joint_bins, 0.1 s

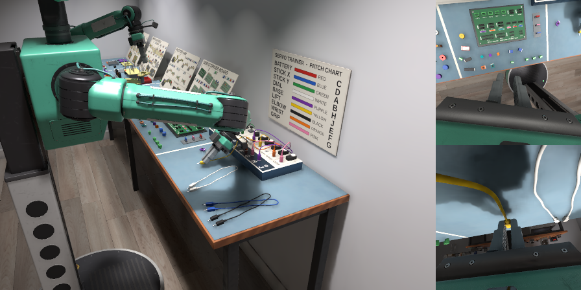R joints 80 22 -109 78 -56 90 -125, 495 -93 31, -70 6 -71, -9 -100 0, 10. L joints 122 88 -97 126 -70 95 -157, 410 396 343, 13 -21 -97, -33 -93 16, 19. Torso joints 696. Base. Camera 27 -1152 669, 40 80 -44, 90 -44 0

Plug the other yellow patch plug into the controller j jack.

137 133 128 136 125 127 129 0 128 128 128 128 129 129 128 44 127 128 128 128
